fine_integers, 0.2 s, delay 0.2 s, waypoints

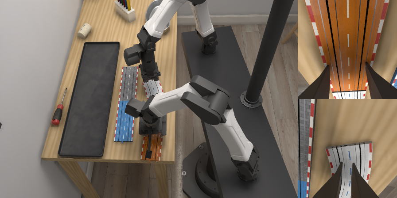R 346 -211 40, 0 23 -97, -100 -1 -1, 15. L 366 68 20, -5 -36 -93, 99 -17 1, 56. Camera 372 696 1180, -1 -57 -82, -99 12 -8
34573,-21065,4000,-21078,20872,2354,1495,36602,6800,2008,21958,18467,-3981,5582

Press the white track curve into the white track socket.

34838,-24512,1294,-21698,20648,1974,1495,36651,6772,2055,22030,18483,-3981,5600
